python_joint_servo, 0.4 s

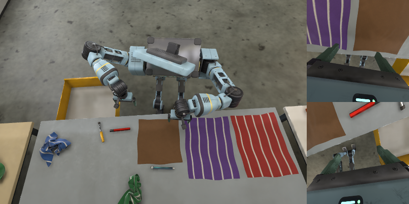R joints 14 129 37 121 127 -80 48, 406 -290 991, 0 0 -100, 0 -100 0, 110. L joints 142 22 -87 94 108 -98 75, 495 63 975, 0 0 -100, 0 -100 0, 110. Torso joints 296. Base. Camera 879 -11 2000, -44 -9 -89, -10 99 -5
right.servo_j([0.244, 2.251, 0.646, 2.117, 2.213, -1.404, 0.829])
right.gripper.move(0.110)
left.servo_j([2.481, 0.378, -1.522, 1.649, 1.879, -1.708, 1.301])
left.gripper.move(0.110)
torso.move(0.296)
base.move(0.000, 0.000, 0.000)

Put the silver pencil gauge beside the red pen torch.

right.servo_j([0.227, 2.260, 0.646, 2.101, 2.212, -1.400, 0.821])
left.servo_j([2.475, 0.373, -1.526, 1.630, 1.875, -1.709, 1.286])
base.move(0.012, 0.000, 0.000)
